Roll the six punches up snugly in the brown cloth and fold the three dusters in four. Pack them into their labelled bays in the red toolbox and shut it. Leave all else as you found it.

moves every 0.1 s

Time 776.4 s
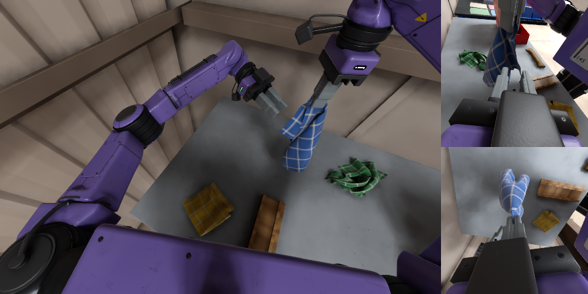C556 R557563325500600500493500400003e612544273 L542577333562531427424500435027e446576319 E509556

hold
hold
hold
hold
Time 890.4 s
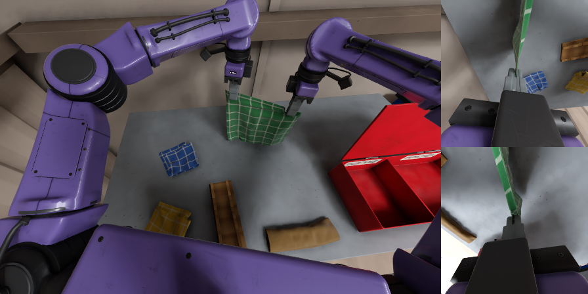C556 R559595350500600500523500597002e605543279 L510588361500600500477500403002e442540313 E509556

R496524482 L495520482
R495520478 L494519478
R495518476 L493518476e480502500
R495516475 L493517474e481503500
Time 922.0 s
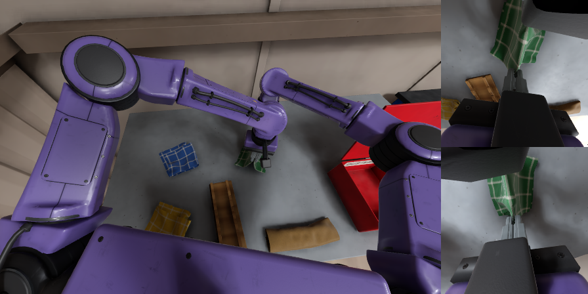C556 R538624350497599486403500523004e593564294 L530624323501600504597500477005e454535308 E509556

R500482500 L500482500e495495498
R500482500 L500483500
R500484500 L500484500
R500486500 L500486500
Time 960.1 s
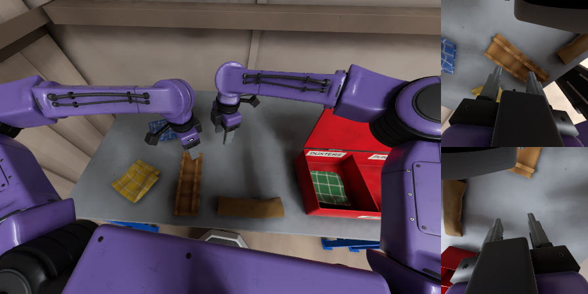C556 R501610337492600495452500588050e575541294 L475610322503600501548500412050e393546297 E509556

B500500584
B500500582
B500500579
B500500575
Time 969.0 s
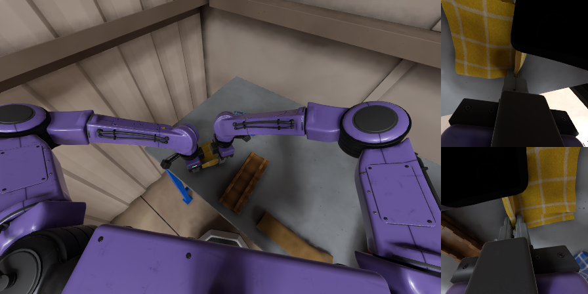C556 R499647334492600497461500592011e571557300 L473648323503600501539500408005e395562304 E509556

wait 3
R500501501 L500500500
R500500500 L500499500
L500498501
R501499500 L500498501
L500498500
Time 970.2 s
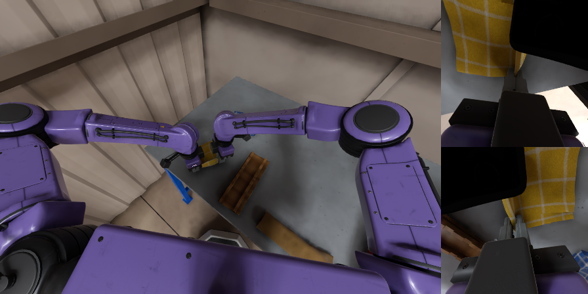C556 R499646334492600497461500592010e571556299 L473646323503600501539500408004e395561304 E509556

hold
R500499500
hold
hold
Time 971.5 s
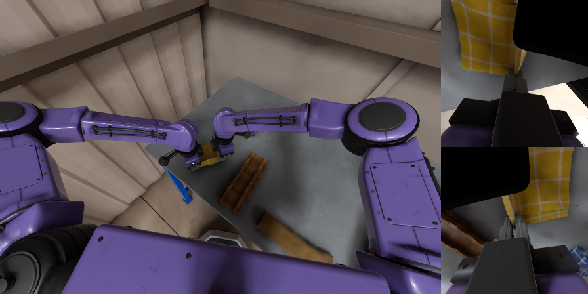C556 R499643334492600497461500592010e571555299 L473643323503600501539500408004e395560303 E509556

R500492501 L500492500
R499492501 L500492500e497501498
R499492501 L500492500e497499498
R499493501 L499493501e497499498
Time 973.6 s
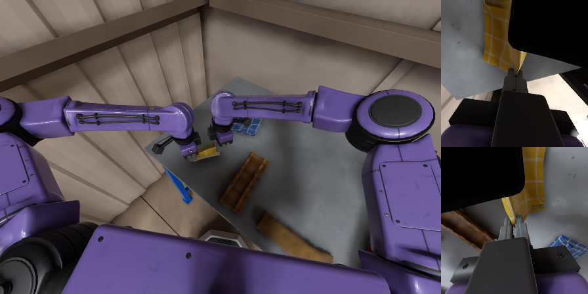C556 R497630338492600497461500592010e570550298 L472630327503600501539500408004e393555300 E509556

R497489507 L497489507
R497489508 L497490508
R497490508 L497490508
R497491507 L497490508
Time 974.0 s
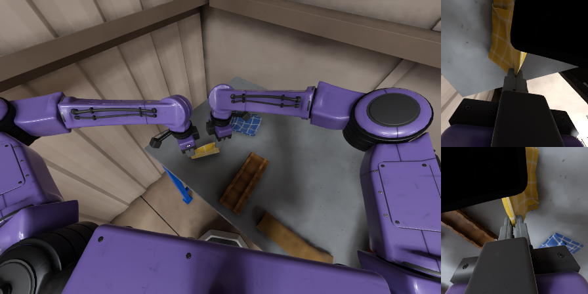C556 R496626340492600497461500592010e568549298 L470626330503600501539500408004e392554300 E509556

R497491508 L497490508
R497491508 L497491508
R497492508 L496492508
R497493508 L497494507
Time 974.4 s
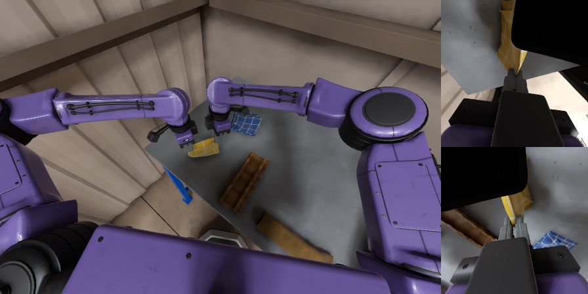C556 R495623343492600497461500592010e566548298 L469623333503600501539500408004e392553299 E509556

R497495506 L497495506
R498496504 L498496504
R499498503 L499497503e499503500
hold
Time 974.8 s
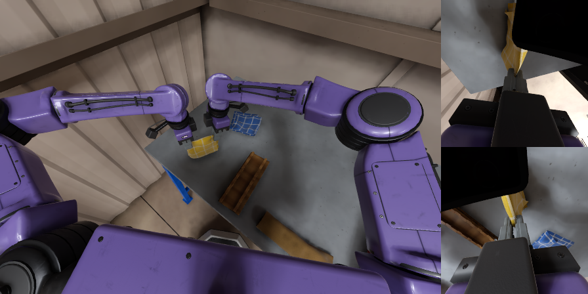C556 R494622345492600497461500592010e565548298 L469622334503600501539500408004e392553299 E509556

hold
hold
hold
hold
hold
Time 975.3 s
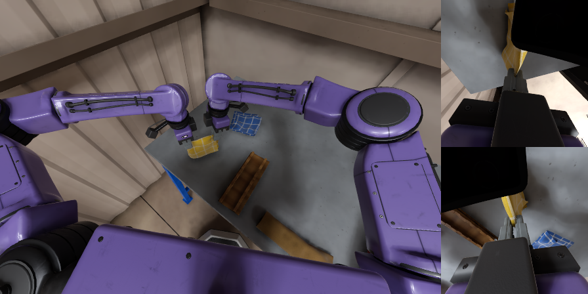C556 R494622345492600497461500592010e565549298 L469622334503600501539500408004e391553299 E509556

hold
hold
R500498500 L500499500
R500496500 L500496500
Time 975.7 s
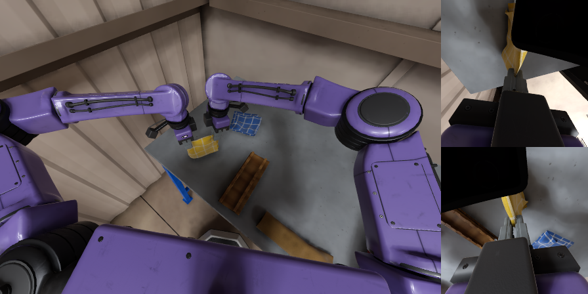C556 R494622345492600497461500592010e565549298 L469622334503600501539500408004e391553299 E509556

R500492500 L500492499
R501489499 L501489499
R501484499 L502485498
R502481498499499500500e504495498 L503481498
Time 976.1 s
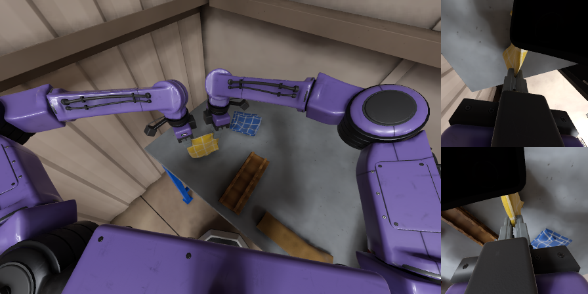C556 R495618345492600497461500592010e565547297 L469618334503600501539500408004e392551298 E509556

R503478498 L503478498500499500500
R504478498500499500500 L504478497
R505478498500498500500 L505478496500498500500
R505478497 L506479495
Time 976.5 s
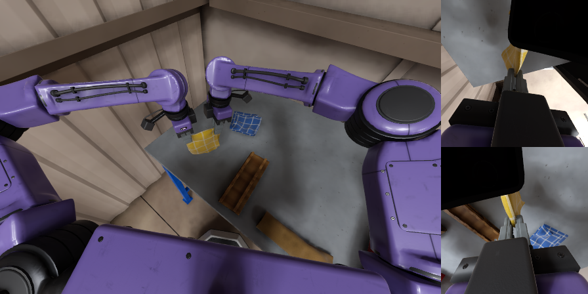C556 R495611344492600497460500592010e567544296 L470611333503600501540500408004e392548297 E509556

R506479497500498500500 L507479495500498500500e505491500
R507479497500498500500 L508479495500498500500e507491501
R509480496500497500500 L510480494500497500500e507490501
R509481495500497500500 L510481493500497500500e508488500
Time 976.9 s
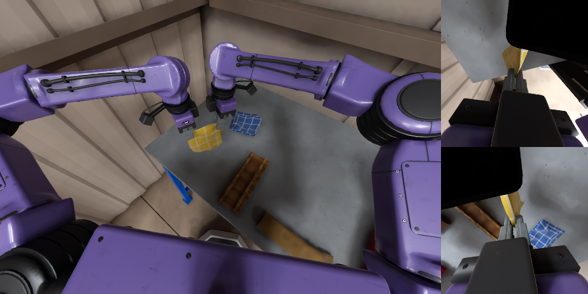C556 R498603343492600497457500590010e569540294 L473603331503600502542500409004e394544297 E509556

R510482494500497500500 L512482491500497500500e508488500
R510483494499497500500 L512482491500497500500
R511483494499496500500 L513484490499496500500
R512484494500496500500 L514484491499496500500
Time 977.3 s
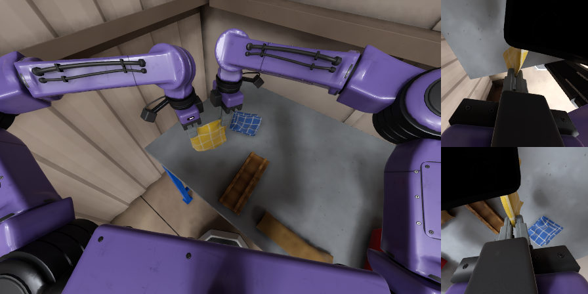C556 R502596341492600496453500588010e573537292 L477596328503600502547500412004e397539297 E509556

R513485494500496500500 L515486490500496500500
R514486493500496500500 L516486490500496500500
R514487492500496500500 L516487488500495500500
R514488492500495499500 L516488489500495500500
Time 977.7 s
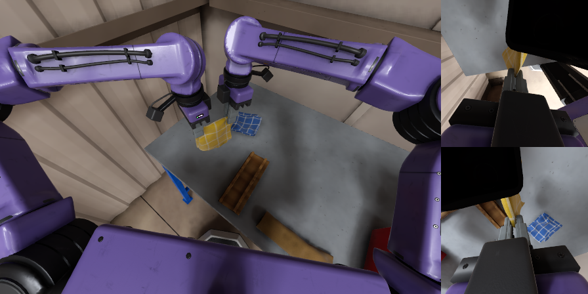C556 R507590339492600496448499586010e578534289 L483590324503600502552500414004e402534297 E509556

R514489493500495499500 L516489488500495500500e512490501
R514490493499495500500 L516490489500496500500
R514491493499496500500e514500495 L517490489500496499500
R514491493500496500500 L516491489500495499500
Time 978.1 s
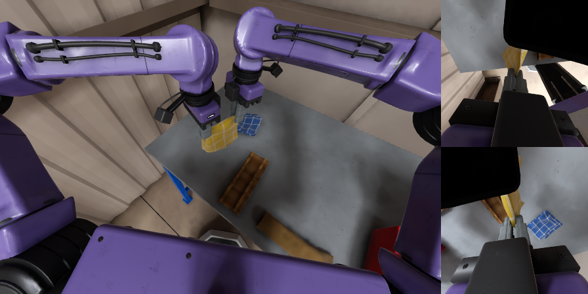C556 R512587336492600495443500582010e583533287 L489587320503600502556500417004e407530297 E509556

R513493493500496500500 L514493490
R510495494500496500500 L512495492499497500500
R506497496 L508497494499498500500
R504498498 L505498496500498500500
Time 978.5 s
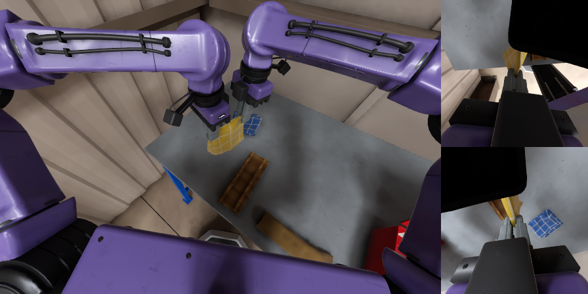C556 R516585334493600495440500580010e586533286 L493584317503600502560500420004e410526297 E509556

hold
hold
hold
hold
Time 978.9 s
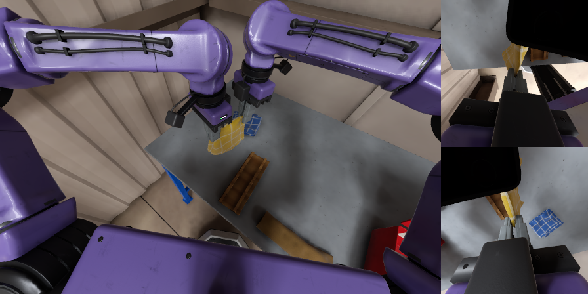C556 R517584334493600495439500580010e587532285 L494584316503600502561500421004e411526297 E509556

hold
hold
hold
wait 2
B500500499
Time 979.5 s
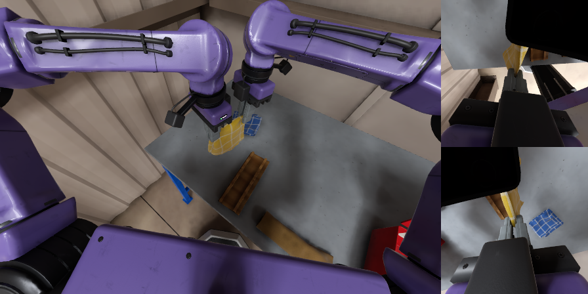C556 R517584334493600495439500580010e587532285 L494584317503600502561500421004e411526297 E509556

B500500493
B500500485
B500500476
R502499500 L502500500 B500500468
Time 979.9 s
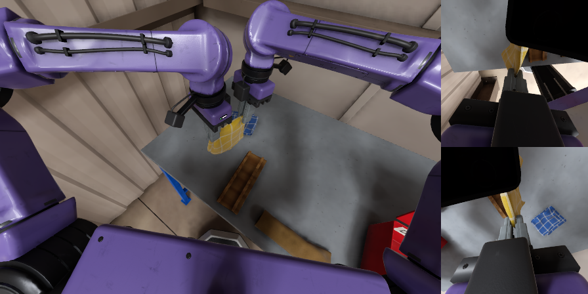C556 R517584334493600495439500580010e587532285 L494584316503600502561500421004e411526297 E509556

B500500460
B500500453
B500500447
B500500441
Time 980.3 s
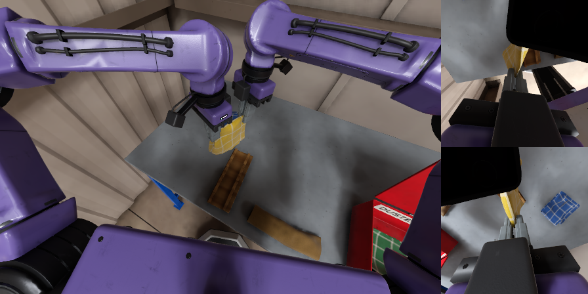C556 R517584334493600495439500580010e587532285 L494584317503600502561500421004e411526297 E509556

R501500499 B500500435
L501499499 B500500429
B500500425
B500500421
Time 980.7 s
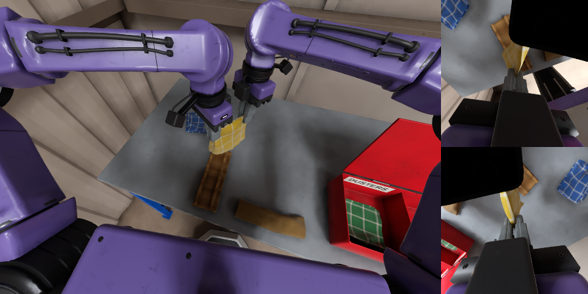C556 R517584333493600495439500580010e587532285 L495584316503600502561500421004e411526297 E509556

L501500500 B500500418
B500500415
L500500500500501500500 B500500414
B500500413
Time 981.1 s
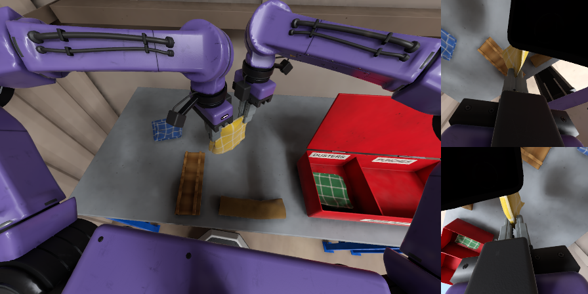C556 R517584334493600495439500580010e587532285 L495584317503600502561500420004e411526297 E509556

L500500499 B500500413
B500500414
B500500415
B500500417
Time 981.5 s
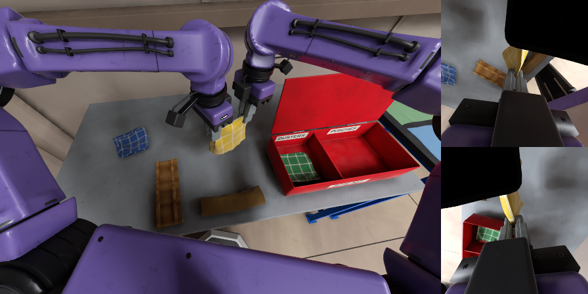C556 R517584334493600495439500580010e587532285 L495584317503600502560500420004e411526297 E509556

B500500421
B500500425
B500500429
B500500434
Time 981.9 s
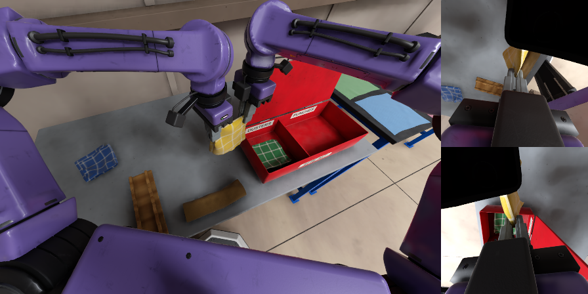C556 R517584334493600495439500580010e587532285 L495584317503600502560500420004e411526297 E509556

B500500441
B500500447
B500500454
R499500500 B500500461
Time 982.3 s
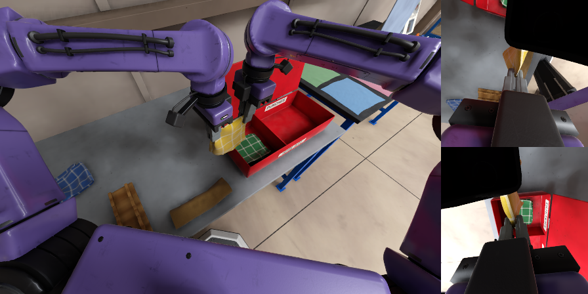C556 R517584334493600495439500580010e587532285 L495584317503600502560500420004e411526297 E509556

B500500469
L499499500 B500500476
R499500500 B500500485
R498500500 L498500500500499500500 B500500493
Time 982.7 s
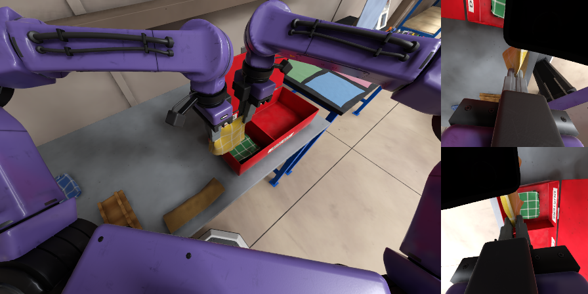C556 R517584334493600495439500580010e587532285 L494584317503600502560500420004e411526297 E509556

hold
hold
hold
hold
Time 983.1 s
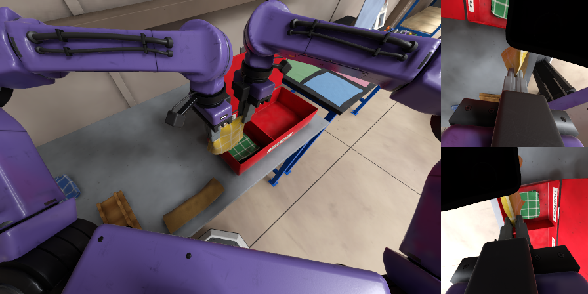C556 R516584334493600495439500580010e587532285 L494584317503600502561500421004e411526297 E509556

hold
hold
R500500502 L500500501
R501500504 L501500504
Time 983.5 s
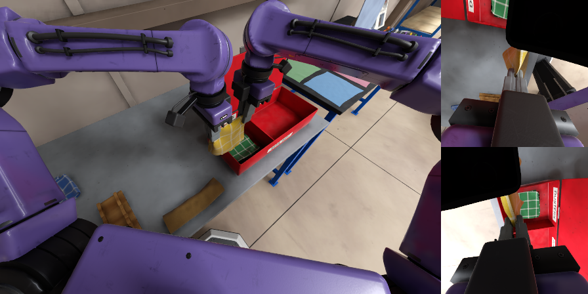C556 R516584334493600495439500580010e587532285 L494584317503600502561500421004e411526297 E509556

R503500508 L503500508
R505500512 L505500512
R506500517 L506500517
R507500520501500500500 L507500520501500500500
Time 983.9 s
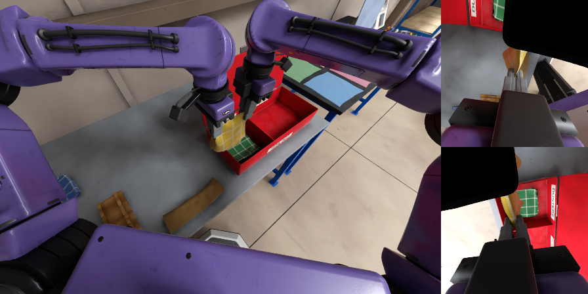C556 R518584338493600495439500580010e585533286 L496584321503600502561500421004e413526298 E509556

R507500523501499501500 L507500523502500501500
R507500524502499501500 L507500524e513503508
R507500525502500501500 L506499525502500501500e512505509
R506500526503500501500 L506500525502500501500
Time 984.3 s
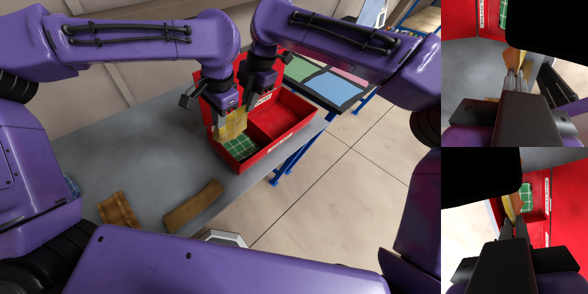C556 R520584347492600496439498579010e583535289 L498584329501600503561502421004e418527301 E509556

R505500526503500502500 L505500526503500502500
R504500526503500502500 L504500526503500502500
R503500526503500502500 L503500525503500502500
R502502525503500502500e490511509 L502501525503500502500
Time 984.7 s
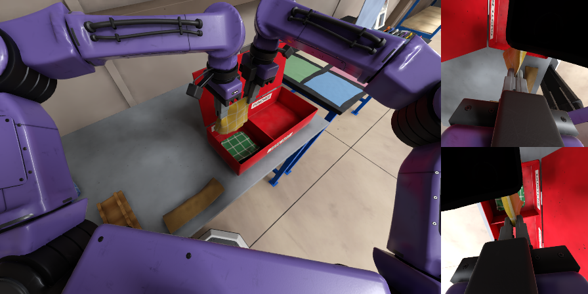C556 R522584356489599499439494579010e579538291 L500584339499600506561506421004e423528303 E509556

R501504524504500502500e493512507 L501504524504500502500
R500508523505500503500 L500507523505500503500
R499510521505500503500 L499511521505500503500
R499512519505500504500 L499513519505500503500e507508507
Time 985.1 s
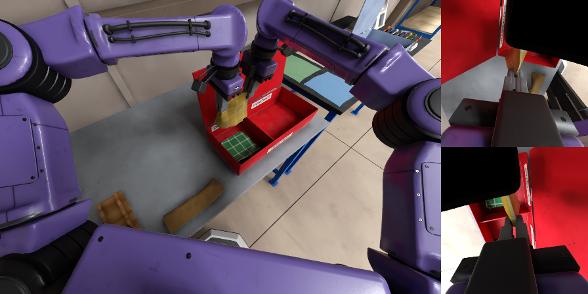C556 R522587365486599504439488578010e577542294 L500587348495599511561512422004e427529305 E509556

R498515516504500503500 L498515516504500503500e504509507
R497517514504500503500 L497517513504500503500e503509506
R496518510503500502500 L497518509503500502500
R497518506503500502500 L497518506503500502500
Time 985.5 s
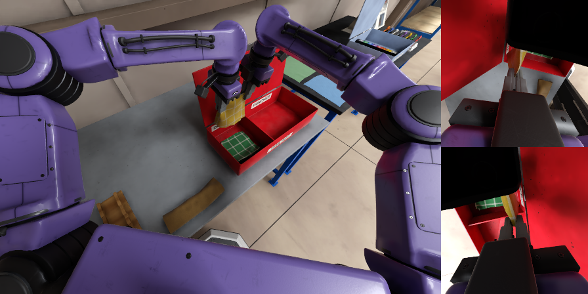C556 R521593370482598508439483578010e576546295 L499593353492598516561518422004e428532308 E509556

R498517504 L497516504
R498517502502500501500 L497517503502500501500
R498517502502500501500 L497517502502500501500
R498517502502500501500 L498518502
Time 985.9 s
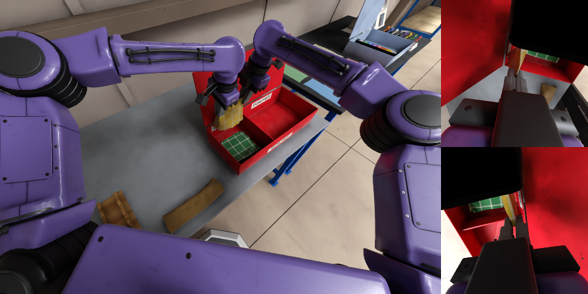C556 R520599372481598511440480577010e578549296 L498599354490598518560521423004e428534309 E509556

R498518502501500501500 L499517502501500501500e500508505
R499518502501500501500 L499518501
R499518501 L499518501
R499516501e503510501 L499517501501500500500
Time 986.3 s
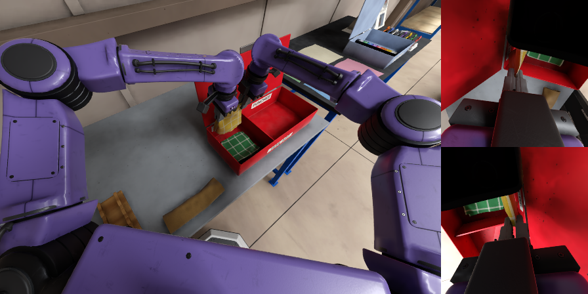C556 R520606372480597512440478577010e579552297 L497606355489598519560522423004e428537310 E509556

R500514500 L499514500
R500511500 L499511500
R500508500 L500507500
R500505500 L500505500
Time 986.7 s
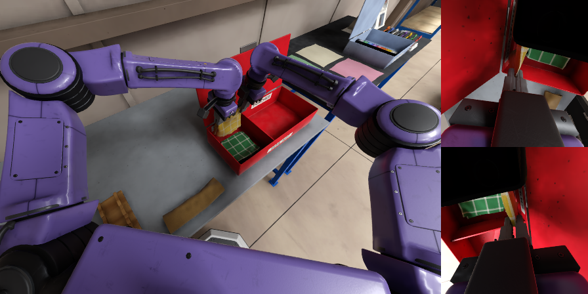C556 R520610372480597512440478577010e579554297 L497610355489597520560522423004e428539311 E509556

hold
R500501500
hold
hold
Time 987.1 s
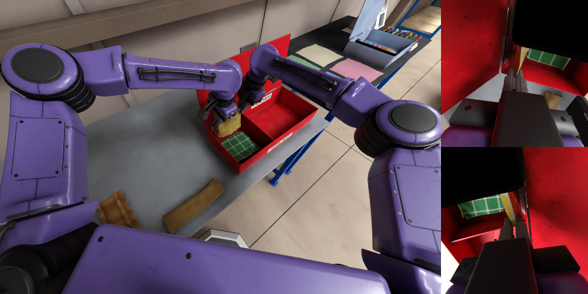C556 R519611372480597512440478577010e579554297 L497611355489597520560522423004e428539311 E509556

hold
hold
hold
R501500499 L500501499
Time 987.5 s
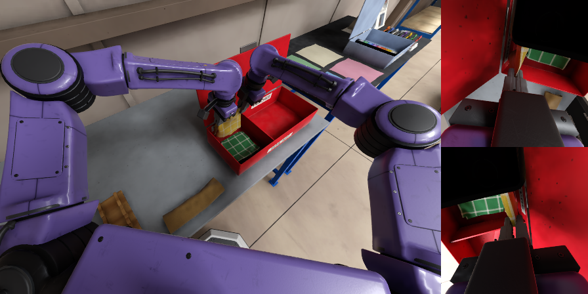C556 R519611372480597512440478577010e579554297 L497611355489597520560522423004e428539311 E509556

R501502499 L501502499
R502505498 L502505498
R502507497 L502507497
R503510496 L503510495
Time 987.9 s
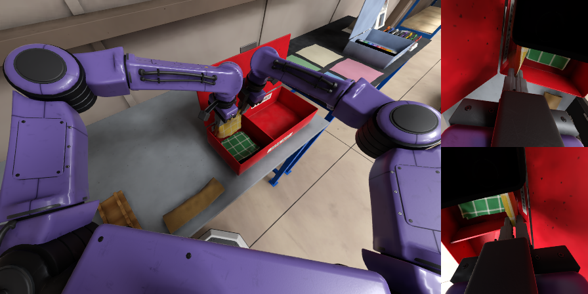C556 R520613372480597512440478577010e580555297 L498613355489597520560522423004e429539312 E509556

R504511494 L504512494
R505512493 L505512493e504506504
R506512492 L506512492
R506512491 L507511492
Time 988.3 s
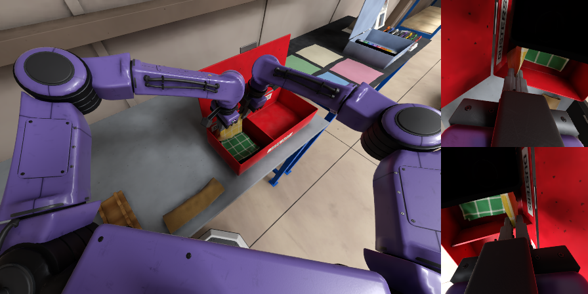C556 R522617370480597512440478577010e583556296 L499617352489597520560522423004e430541313 E509556

R507512491499500500500 L507512491499501500500
R508511490499500499500 L507511490499501499500
R508511490 L507511490499500499500
R507510490499500499500e510505497 L507510490499500499500
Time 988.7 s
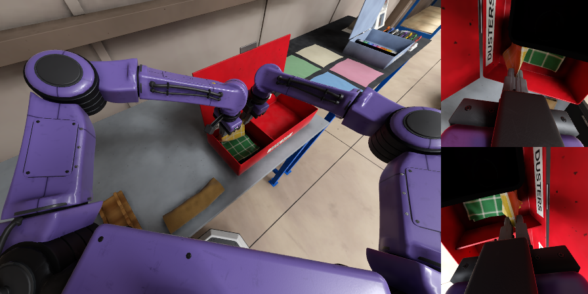C556 R524622366480597511440479577010e587556295 L502622349490598519560521423004e432542313 E509556

R507510490 L507510490
R508510490498500499500 L508510490499500499500
R508510490 L508511490498500499500
R508510490498500499500 L508511490
